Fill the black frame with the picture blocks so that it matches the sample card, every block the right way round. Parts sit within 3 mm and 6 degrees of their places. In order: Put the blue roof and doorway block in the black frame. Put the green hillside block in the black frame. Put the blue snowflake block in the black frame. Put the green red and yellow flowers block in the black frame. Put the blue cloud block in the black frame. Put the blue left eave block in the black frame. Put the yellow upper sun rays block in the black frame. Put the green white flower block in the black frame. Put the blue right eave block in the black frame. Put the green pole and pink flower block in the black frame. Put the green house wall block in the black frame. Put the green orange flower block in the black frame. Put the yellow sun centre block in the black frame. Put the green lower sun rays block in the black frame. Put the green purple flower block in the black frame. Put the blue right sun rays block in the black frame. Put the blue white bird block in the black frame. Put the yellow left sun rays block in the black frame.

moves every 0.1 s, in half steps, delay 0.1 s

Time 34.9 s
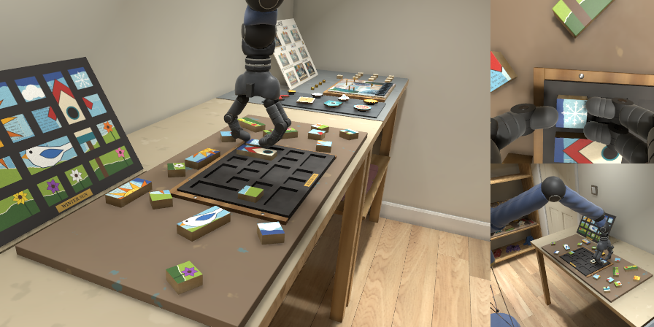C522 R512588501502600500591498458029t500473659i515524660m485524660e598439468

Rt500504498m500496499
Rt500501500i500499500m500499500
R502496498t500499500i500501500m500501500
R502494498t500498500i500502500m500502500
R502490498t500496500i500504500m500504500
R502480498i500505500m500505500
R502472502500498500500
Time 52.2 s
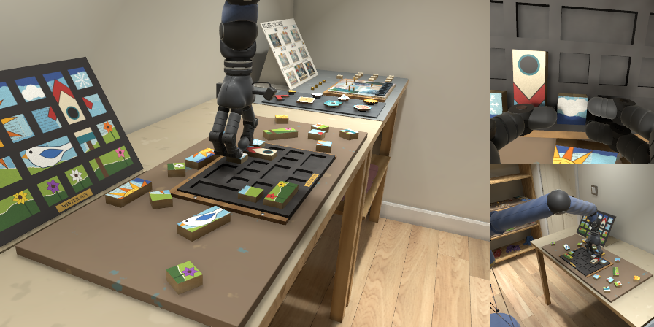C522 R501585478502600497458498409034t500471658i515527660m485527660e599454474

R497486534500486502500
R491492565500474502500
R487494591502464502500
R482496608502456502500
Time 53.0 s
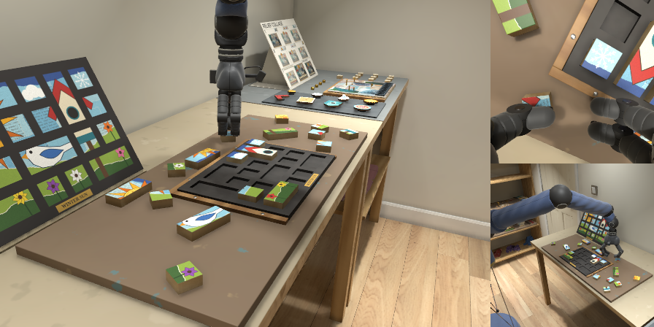C522 R495584515501600498507498400037t500469658i515529660m485529660e585450469

R494516547504480504500
R500518520
R502516506502498502500
R502508498
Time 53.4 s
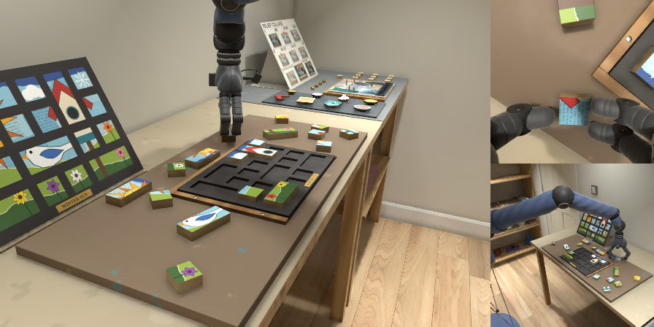C522 R494588522500600500516500401037t500469658i515529660m485529660e582452469

hold
hold
hold
hold
hold
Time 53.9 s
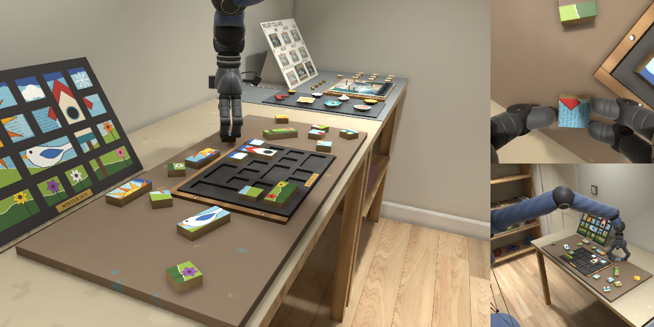C522 R494589521500600500516500401037t500469658i515529660m485529660e582453469

R504498496t500507500i500495500m500495500
R506498494
Ri500495500m500495500
Rt500499500i500499500m500499500
Rt500501499i500498499m500498499
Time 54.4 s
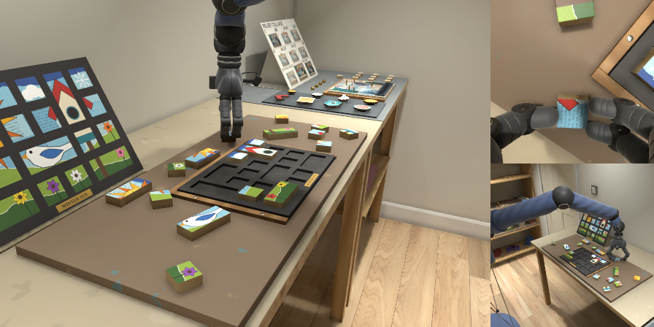C522 R494589521500600500516500401030t500473659i515526661m485526661e582453469

R502496498t500502498
R502482500t500503499i500497499m500497499
R504470496500498500500
R507462483500490502500t500503499
R513464467500482504500t500504499i500497499m500497499e516474497
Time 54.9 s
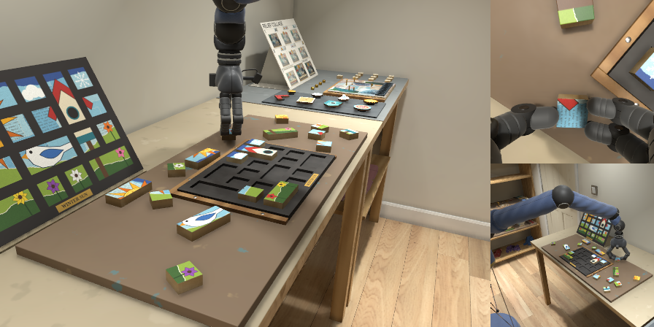C522 R494586521500600500518500402029t500473659i515525660m485525660e584450469

R524472444498470504500t500504498e521450486
R530478423498460506500t500505498i500496499m500496499e524434478
R537484409499452508500e539442483
R540488403499446510500e551454490
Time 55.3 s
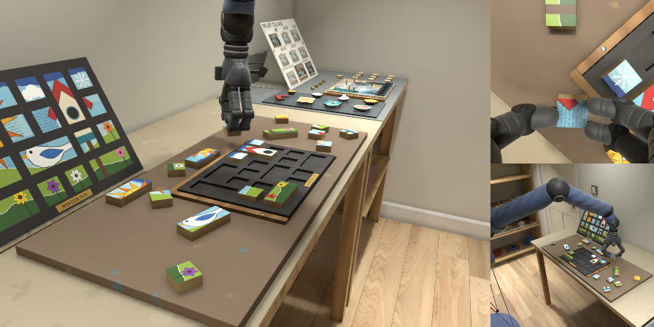C522 R499581508496600499541501409029t500474659i515525660m485525660e592436465

R542492398499442512500m500496498e554460492
R544494396501442512500
R542496398501444510500
R538498403501446510500
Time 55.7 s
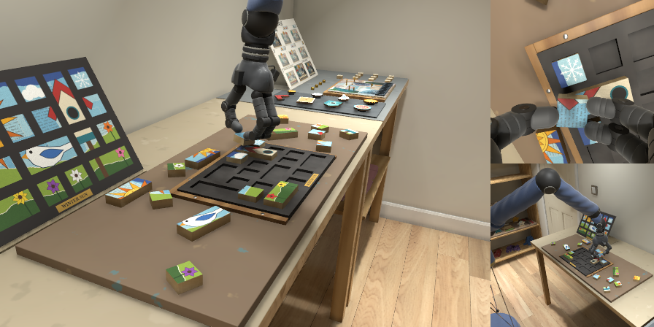C522 R507580487489599497574507433029t500474659i515525660m485525660e604426462

R530498421501458508500
R522500446500470506500
R514500473500484504500
R505498490
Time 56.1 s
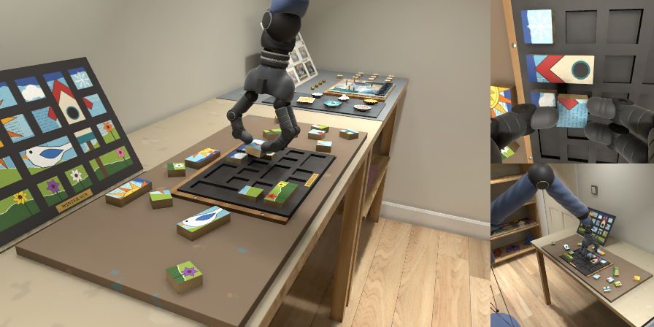C522 R512581473485599495589511455029t500474659i515525660m485525660e608422460

R502496498498500500500
hold
hold
R502506498500500498500
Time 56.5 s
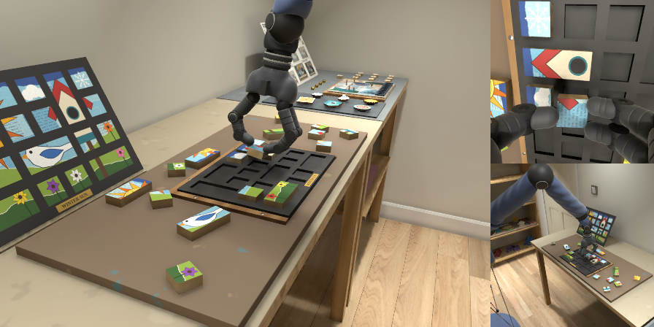C522 R513581472484599494589512457029t500474659i515525660m485525660e609422460

R502520500498500494500
R502524500
R502518502500500498500
R506506500
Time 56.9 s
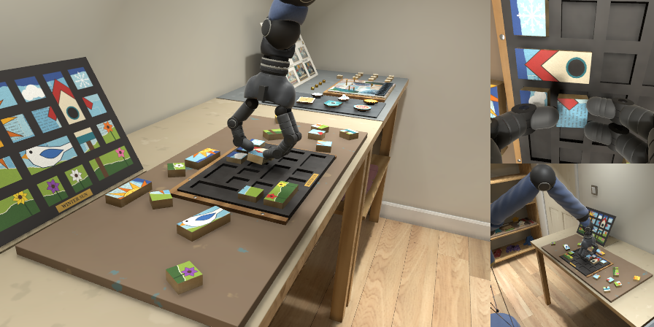C522 R513585472487599493590508457029t500474659i515525660m485525660e606425462

R508500499
R504498496510500495500
R499502492519500488500e436490479
R497506492515498481500e418494476
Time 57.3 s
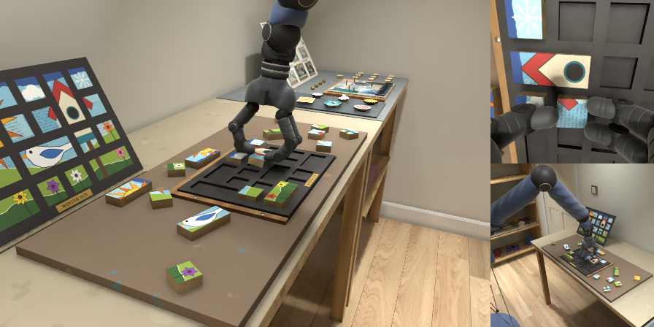C522 R513586473488599495590509457029t500473659i515525661m485525660e604425461

R496506496502500476500e419512486
R498504500494500480500
hold
hold
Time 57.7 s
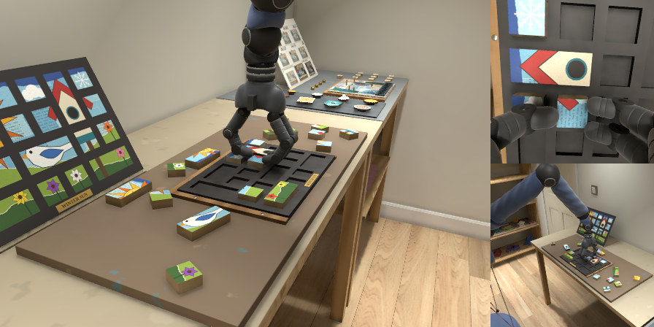C522 R513587472503600500591497458029t500474658i515525661m485526660e590424457

Rm500496499
R502500498t500502499i500498499m500498499
R502498498t500499500i500501500m500501500
R502494498t500498500i500502500m500502500
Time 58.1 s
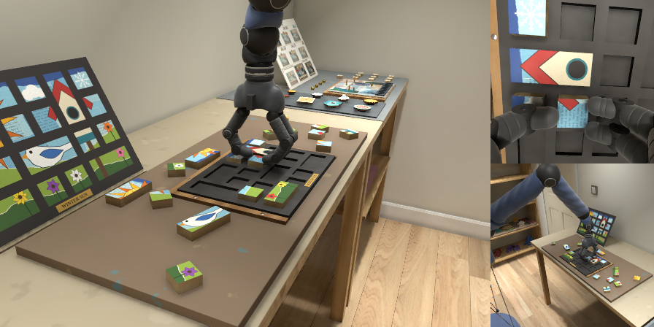C522 R512587472503600499591497458029t500474658i515526661m485526660e590424457

R504482498t500496500i500503500m500503500
R500472498t500496500i500504500m500503500
R486474503500502500500
R464484507500504502500t500498501
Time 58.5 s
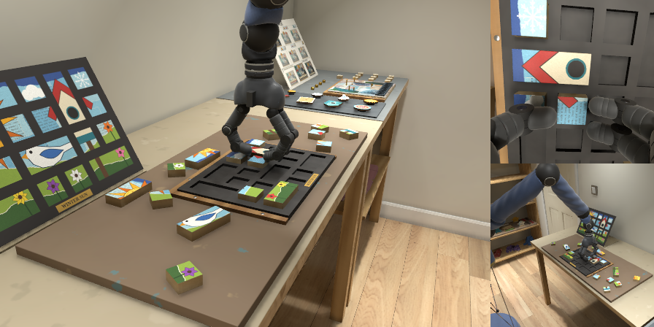C522 R512585472504600499591496458035t500471658i515528661m485528660e591422456

R433492517500506502500t500499501i500500499
R408498523500508502500
R394504526502510504500
R398510524502510504500
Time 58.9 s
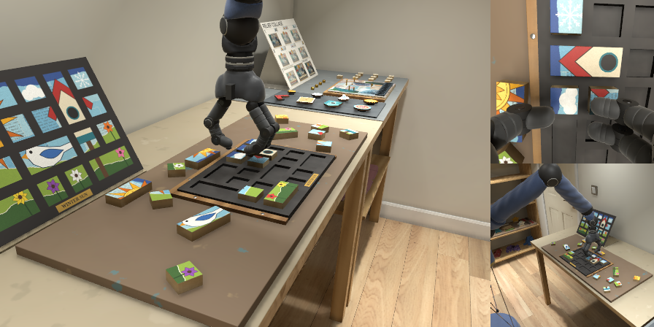C522 R496583477503600499588497453038t500469659i515529660m485529660e578428455

R423516518502508504500
R451522510500506504500
R478520504
R496516500
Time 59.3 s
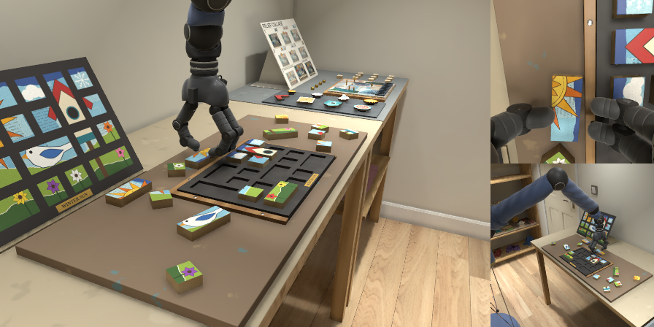C522 R481588481501600499586498449038t500469659i515529660m485529660e568435455

R504508500
hold
hold
Rt500506500i500496501m500495500
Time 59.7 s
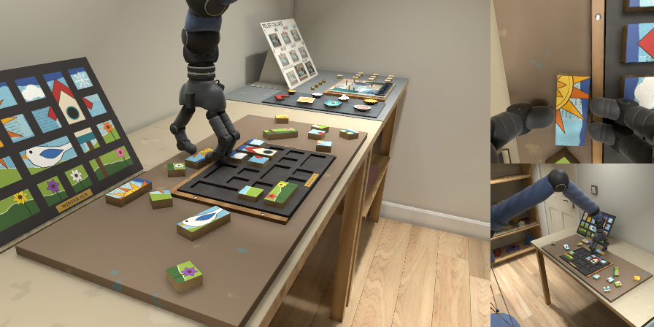C522 R481589481501600499586499449038t500469659i515529659m485529660e568436455

hold
Rm500495500
Rt500498500i500495500m500499500
Ri500495500
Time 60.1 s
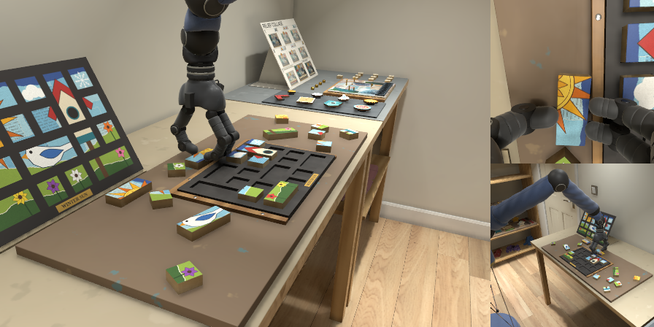C522 R481589481501600499586498449030t500473659i515526660m485526661e567436455

Rt500499500i500500499
Rt500502499i500500499m500497499
Rt500503499
R502492498
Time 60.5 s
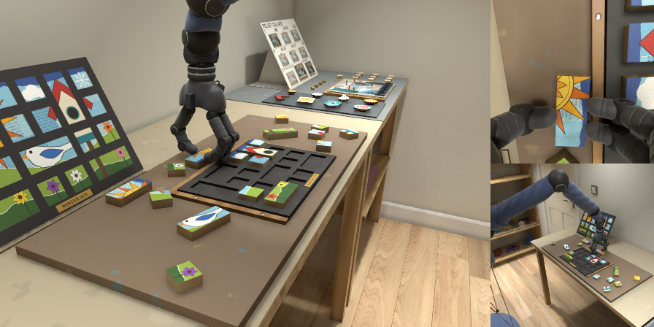C522 R481589481501600499586499449031t500472658i515526659m485526660e568436455

R502478498
R504466498502506502500i500498500
R506462494502516502500t500502499i500497500m500497499
R507464489502536502500t500503499e515498507
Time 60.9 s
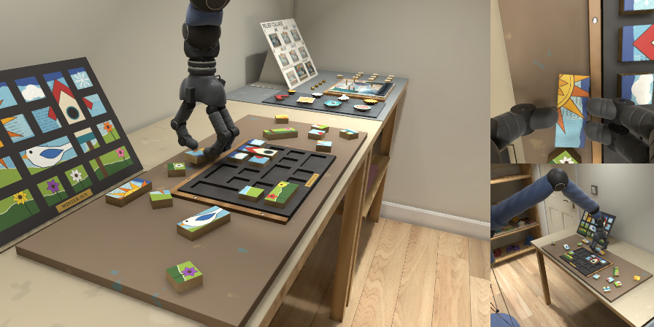C522 R481585481500600500584500446029t500473658i515525659m485525660e570434455

R511472485502558502500t500504499i500498500m500496499e521508514
R513478481502574502500i500498500m500495499
R514486479500584502500t500505498
R512490477500588504500i500498500m500494498
